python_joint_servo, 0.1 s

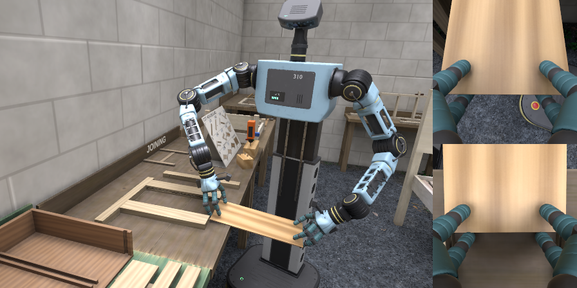R joints 59 40 -98 88 85 -53 25, 410 -118 804, -12 31 -94, 94 33 -1, 76, tips 19 -46 131, 19 46 131, -19 46 131, -19 -46 131. L joints -26 34 -11 95 84 -48 -1, 305 180 756, 25 -70 -66, -94 -33 0, 76, tips 19 46 131, 19 -46 131, -19 -46 132, -19 46 131. Torso joints 795. Base. Camera 1227 416 1376, -79 -53 -31, -57 82 4
right.servo_j([1.038, 0.696, -1.718, 1.528, 1.490, -0.917, 0.442])
right.gripper.move(0.076)
right.move_thumb(0.019, -0.046, 0.131)
right.move_index(0.019, 0.046, 0.131)
right.move_middle(-0.019, 0.046, 0.131)
right.move_ring(-0.019, -0.046, 0.131)
left.servo_j([-0.452, 0.586, -0.191, 1.662, 1.466, -0.846, -0.021])
left.gripper.move(0.076)
left.move_thumb(0.019, 0.046, 0.131)
left.move_index(0.019, -0.046, 0.131)
left.move_middle(-0.019, -0.046, 0.132)
left.move_ring(-0.019, 0.046, 0.131)
torso.move(0.795)
base.move(0.000, 0.000, 0.000)

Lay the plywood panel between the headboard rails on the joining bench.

right.servo_j([1.036, 0.696, -1.716, 1.525, 1.493, -0.914, 0.438])
right.move_index(0.019, 0.047, 0.131)
right.move_ring(-0.019, -0.046, 0.132)
left.servo_j([-0.448, 0.582, -0.199, 1.663, 1.454, -0.841, -0.010])
left.move_thumb(0.018, 0.045, 0.131)
left.move_ring(-0.019, 0.047, 0.131)
